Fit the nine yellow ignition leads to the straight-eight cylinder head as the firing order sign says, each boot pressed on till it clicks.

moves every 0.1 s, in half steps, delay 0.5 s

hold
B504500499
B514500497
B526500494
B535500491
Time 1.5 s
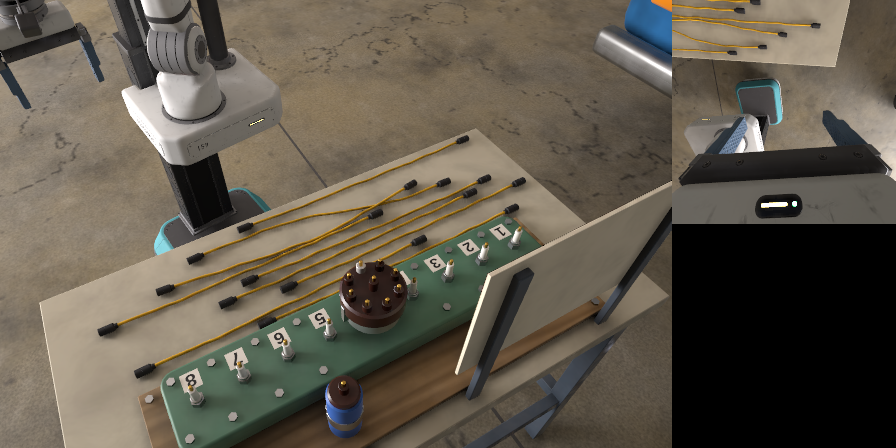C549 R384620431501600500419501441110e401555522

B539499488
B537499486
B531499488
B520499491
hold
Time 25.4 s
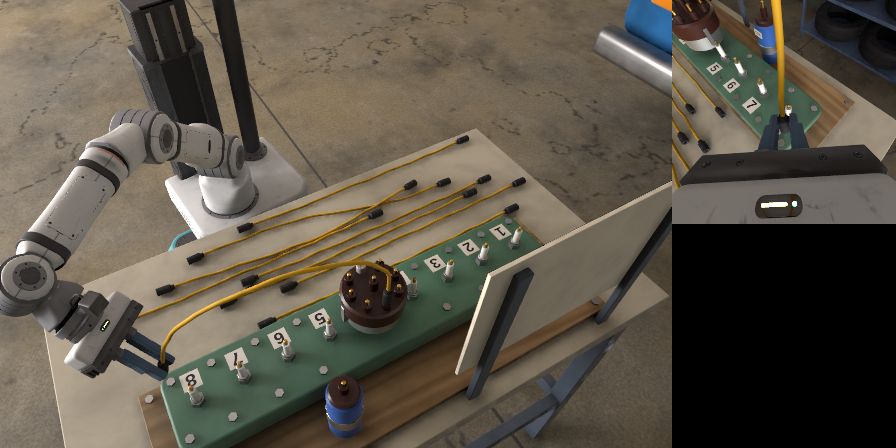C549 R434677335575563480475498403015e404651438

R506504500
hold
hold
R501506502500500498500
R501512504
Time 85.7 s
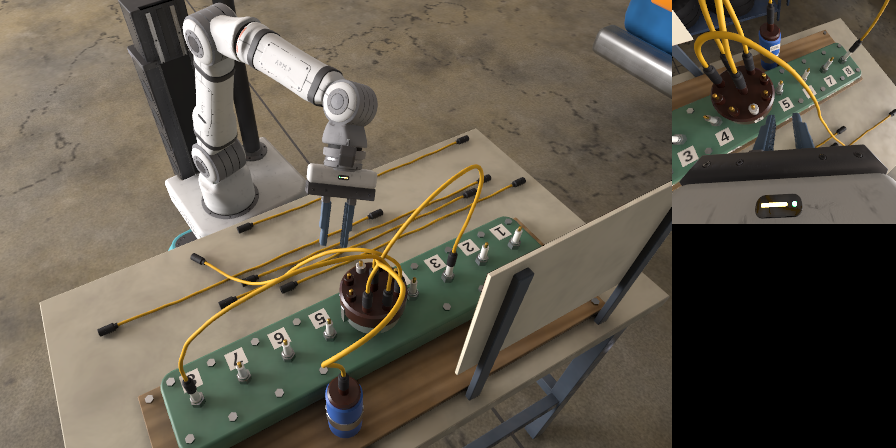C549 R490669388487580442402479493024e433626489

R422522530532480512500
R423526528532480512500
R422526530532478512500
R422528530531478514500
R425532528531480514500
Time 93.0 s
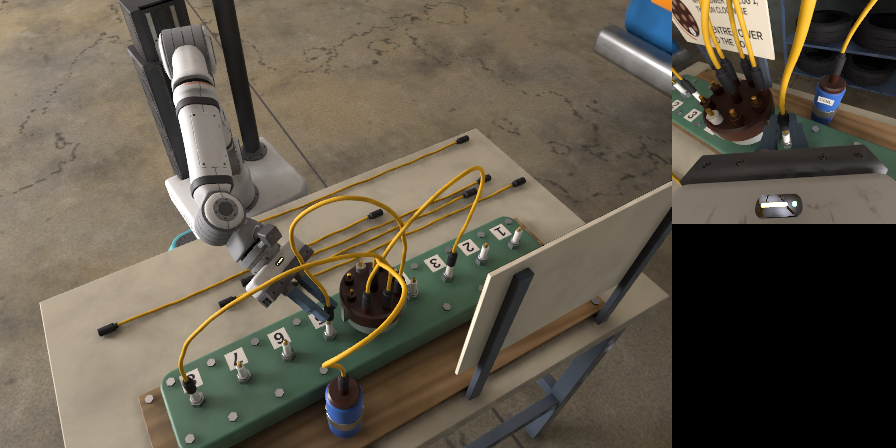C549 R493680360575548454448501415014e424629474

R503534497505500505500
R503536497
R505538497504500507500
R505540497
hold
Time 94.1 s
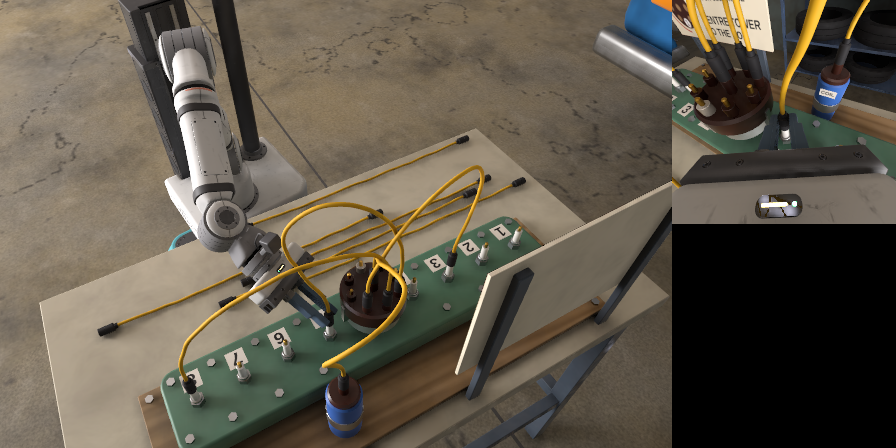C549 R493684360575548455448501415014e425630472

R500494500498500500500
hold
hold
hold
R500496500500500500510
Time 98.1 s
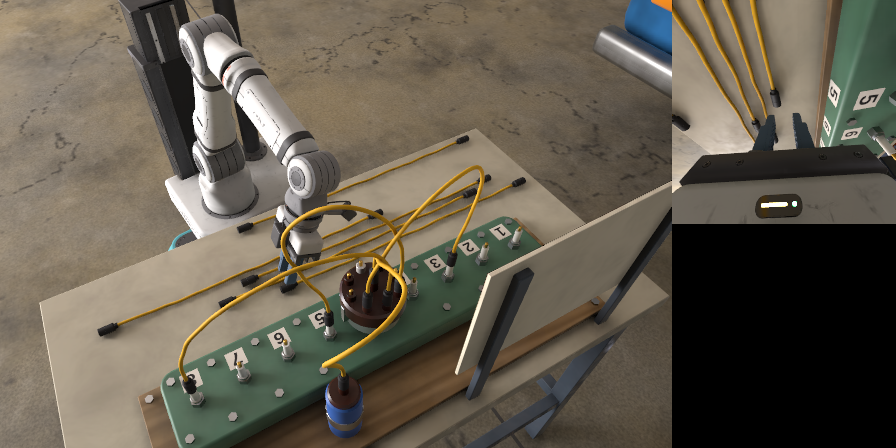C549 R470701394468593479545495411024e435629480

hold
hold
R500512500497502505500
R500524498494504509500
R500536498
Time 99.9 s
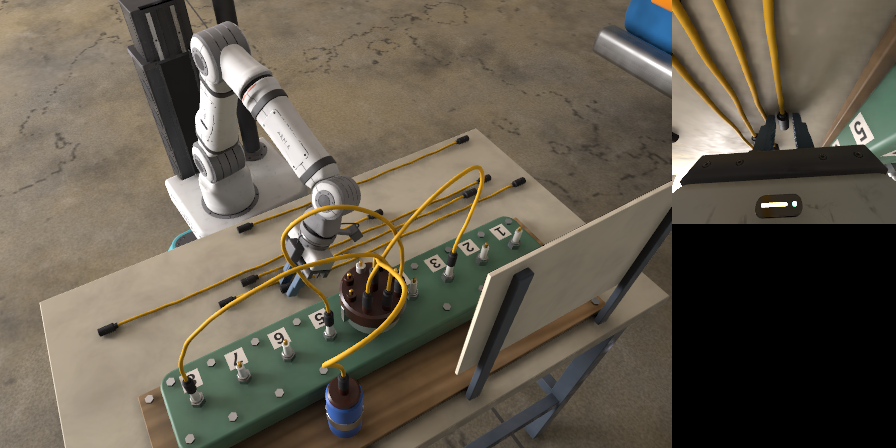C549 R469714395456587476548500412016e440631477

R502480499499502496500
R505458497498508491500
R509446498494514482500
R515448498492520473500
R521450499491522469500
R527454499491522469500
R531456500491522469500
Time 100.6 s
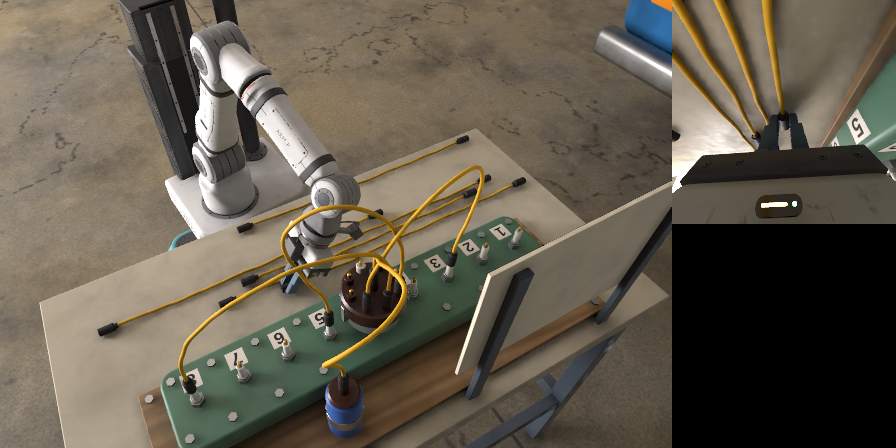C549 R470709395458588476545498411015e439630478

R533456500491524469500
R533458500491524469500
R535458501489522468500
R535460501489522468500
R537460501491522469500
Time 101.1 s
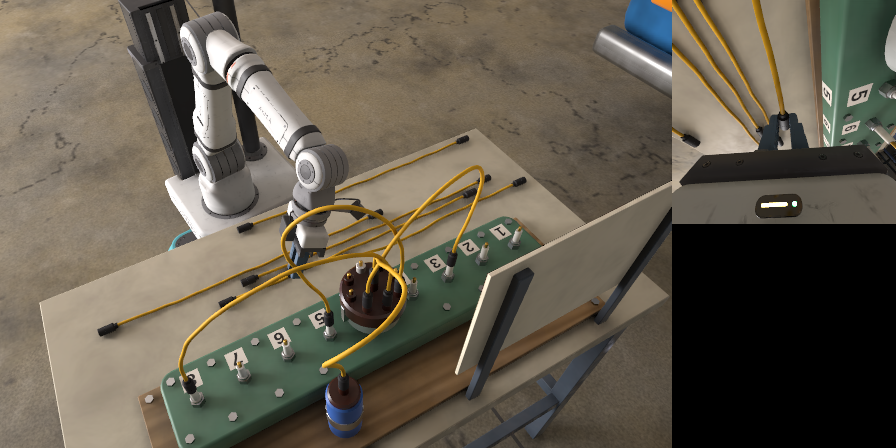C549 R476697395478594476525481405015e434628482

R537460501491522469500
R537460501491522469500
R537460501491522469500
R537462499491524469500
R537462499491524469500
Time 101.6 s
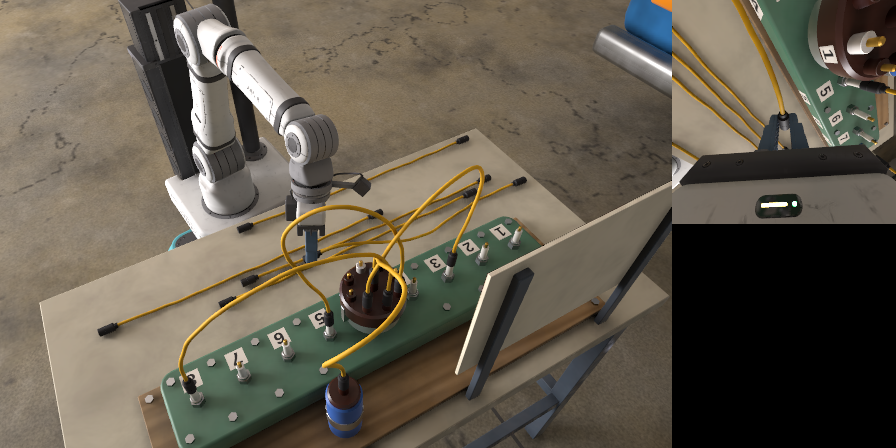C549 R485686395499595470497470405015e430626487

R538460497491522469500
R538462495491522469500
R538462495489522468500
R539464493489522468500
R540464489491522469500
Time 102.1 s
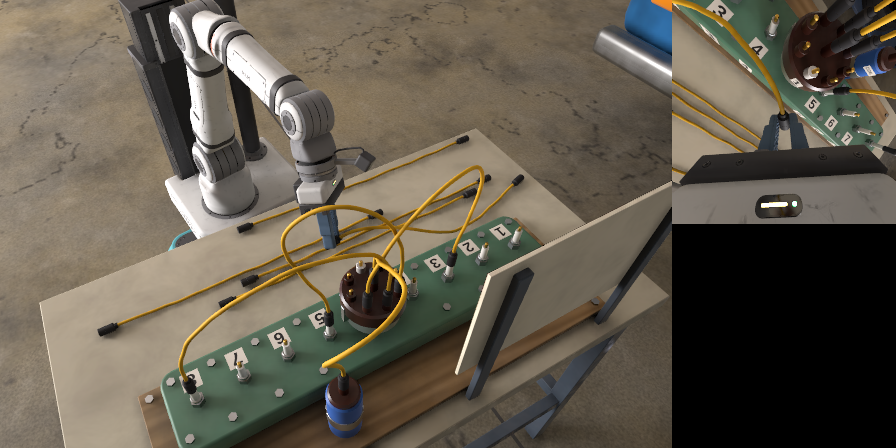C549 R495675395518590460467467411015e427625491

R539468483491522469500
R538470479489522468500
R536476472489522468500
R534484465491522469500
R531492458491522469500
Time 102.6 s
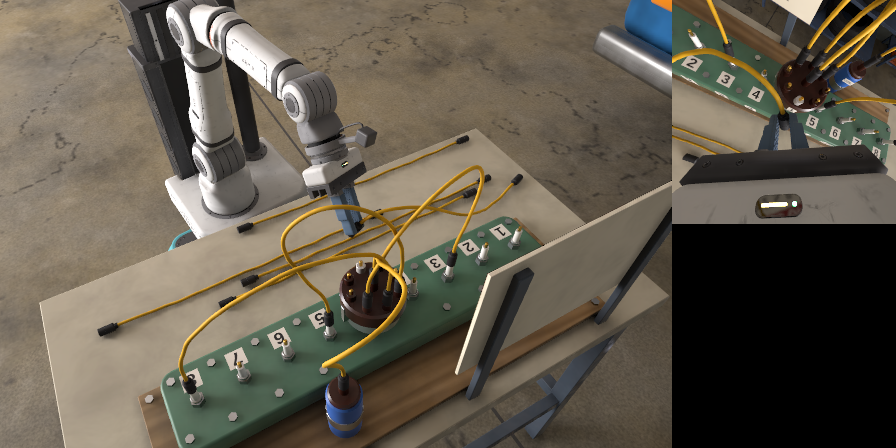C549 R506665393533579448441474423015e426624494

R525498457491522469500
R522506460491520471500
R519512466492518475500
R516520471494514482500
R512526476497508489500
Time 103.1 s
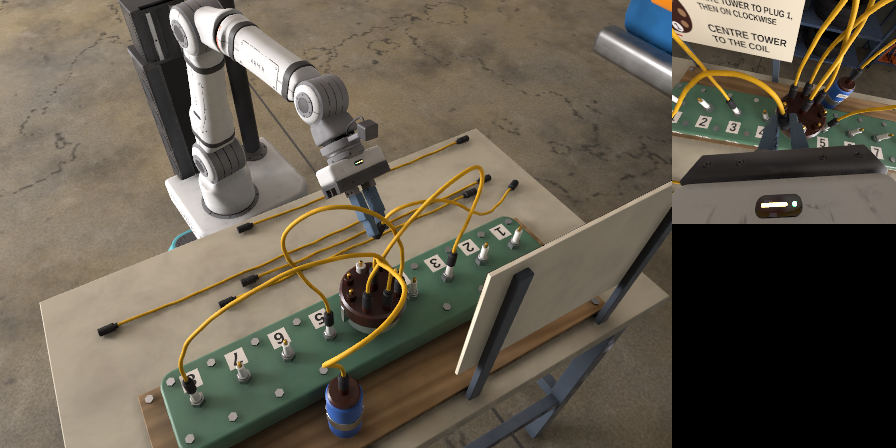C549 R515660385540564434421487440015e429625492

R507518487500504494500
R503506497
hold
hold
R498506500
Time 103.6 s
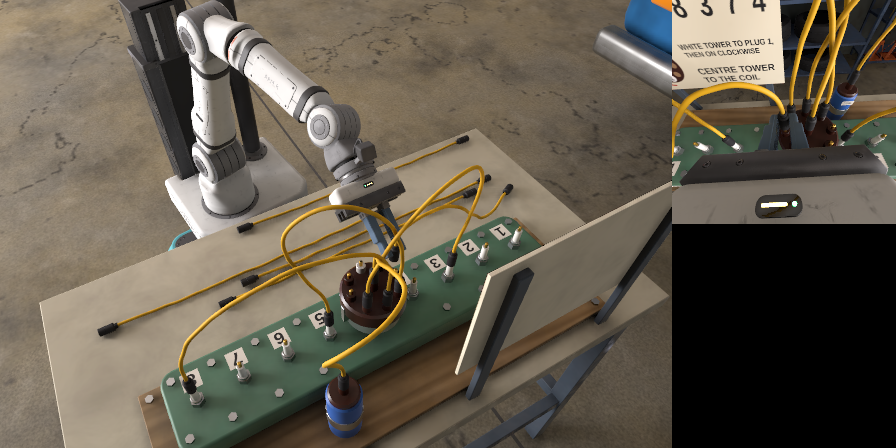C549 R520664376541551425412500452015e433626488

R496510499498500500500
R497514497
R500516500500500500500
R500522500503500503500
R500524498503500503500
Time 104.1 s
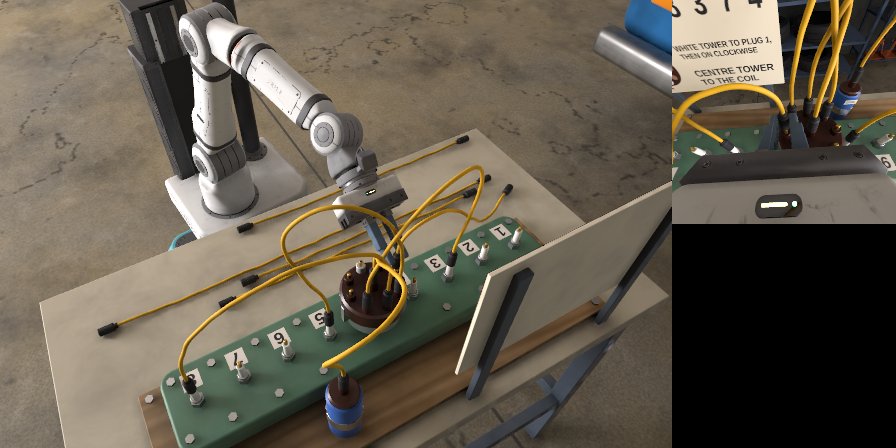C549 R520666375541551425412501453015e433626487

R501532496505500503500
R501542496507500504500
R501548494509502506500
R500544494
hold
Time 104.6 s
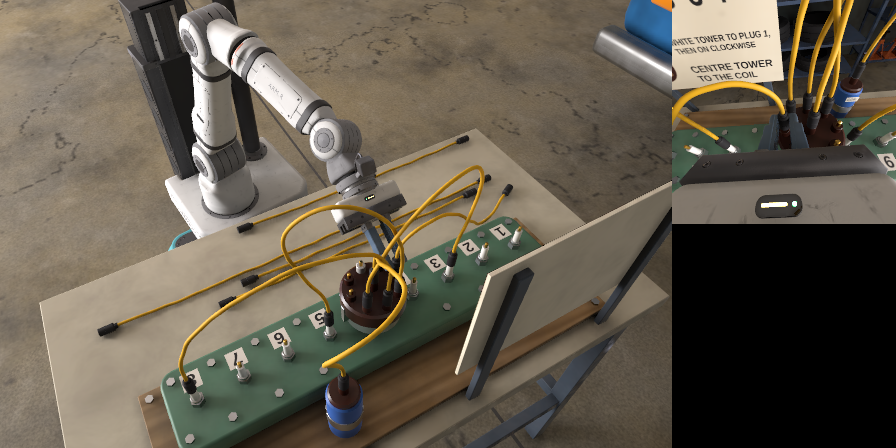C549 R520668375542550424412501453015e433626487

R500540494
hold
hold
R499526496507500506500
R499514498503500505500
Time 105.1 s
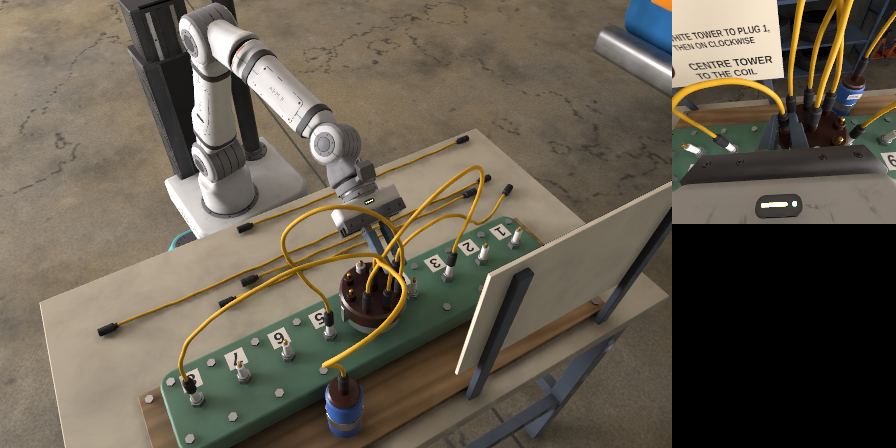C549 R520670375542550424412502452015e434627486

R499504498501502502500
R498496500500502502500
R498494500
hold
hold
R498498500498500500510
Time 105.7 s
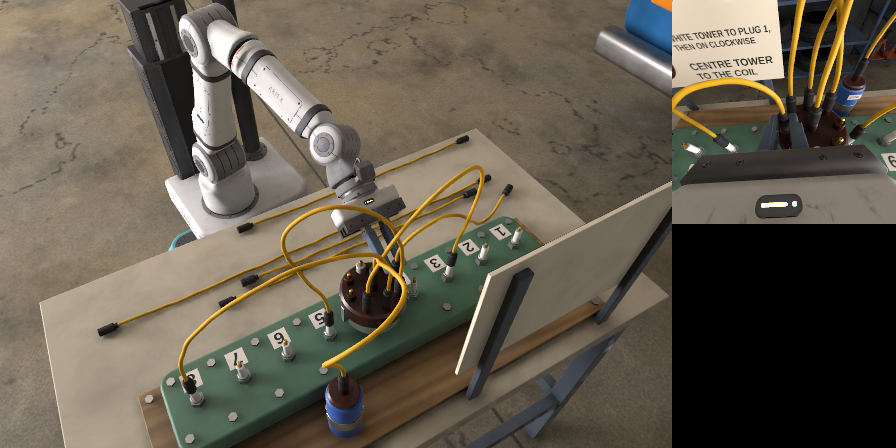C549 R520670375542550424412502452015e433627487

R498500500
R498498501
R496498507
R492488525502500500500
R491482543506502501500
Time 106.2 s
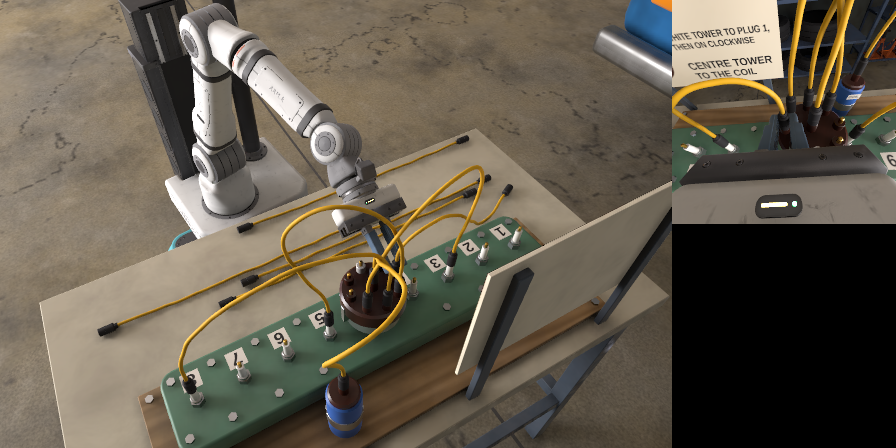C549 R520670375541550424412501453015e433627487

R508488558516508500500
R531504566527516499500
R549514566533518498500
R554516565533518498500
R555520561533518498500
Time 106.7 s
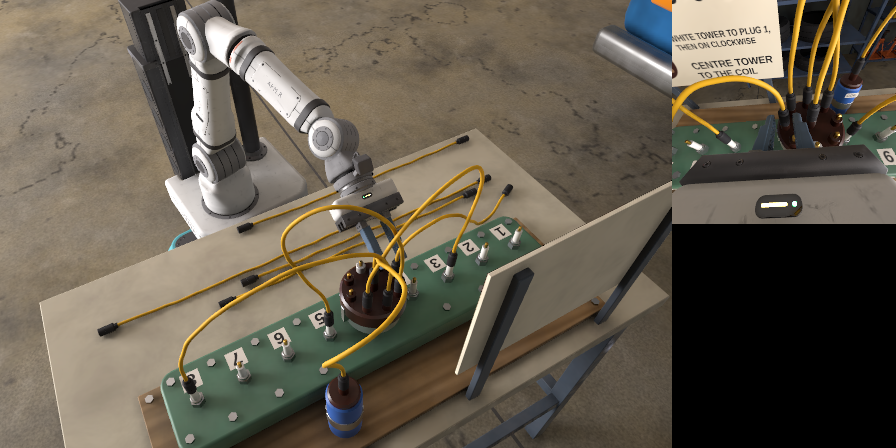C549 R518668380541551425412502453025e431625491

R555522561534518496500
R557522560534518496500
R558522558533518498500
R558524558533518498500
R558524558534518496500
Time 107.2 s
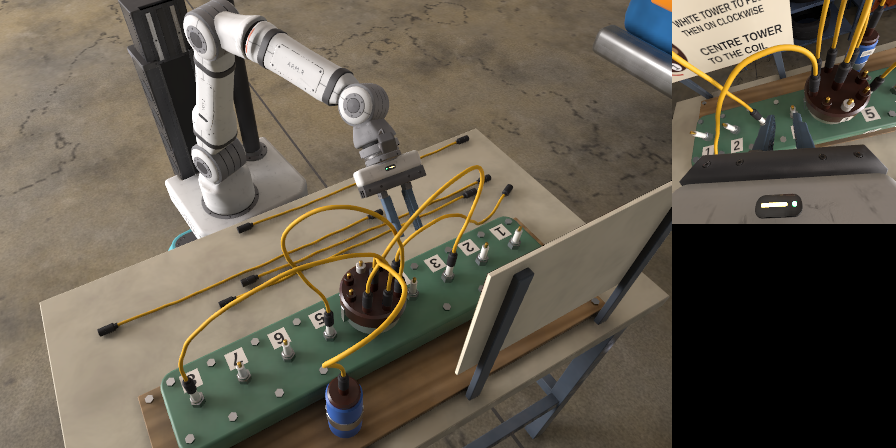C549 R530671397531570436406514470025e437627490

R558522558534516496500
R558522558533516498500
R558522558533518498500
R558522558533518498500
R556522557534518496500
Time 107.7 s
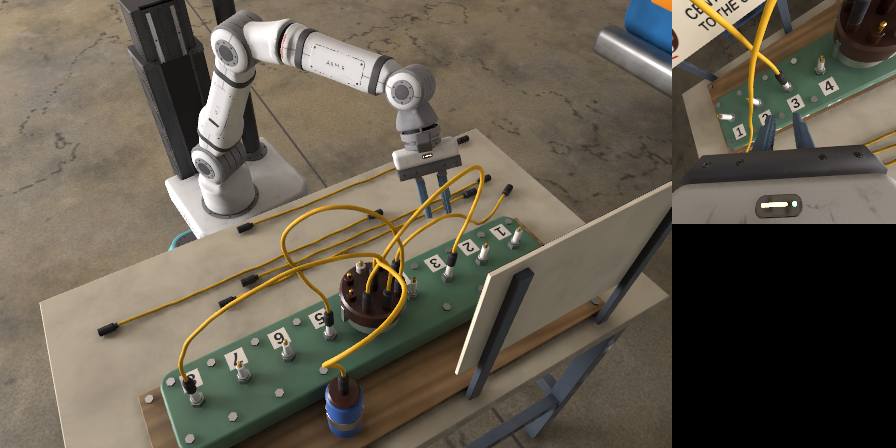C549 R545677413524587456403523492025e451632486

R558522558534518496500
R558522558534518496500
R558524558533518498500
R555524559533518498500
R558524558534518496500
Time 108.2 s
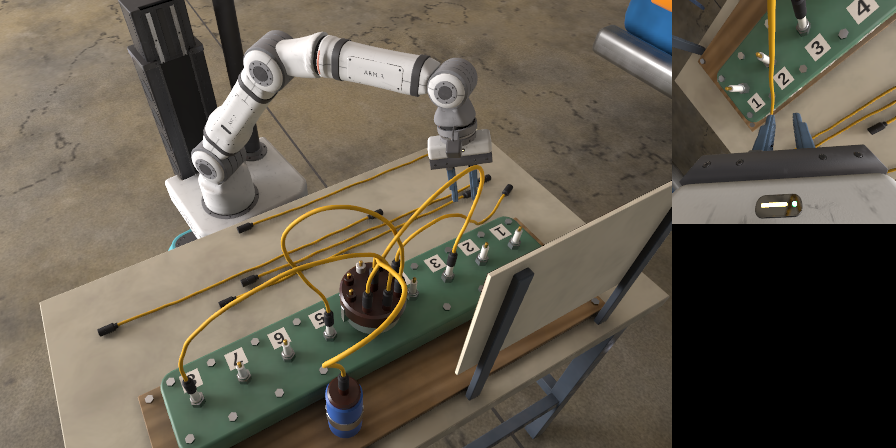C549 R561683429520596481404523515025e467641481

R558524558536518497500
R556528557536516497500
R554532555533516498500
R551534552532518498500
R541542541530516497500
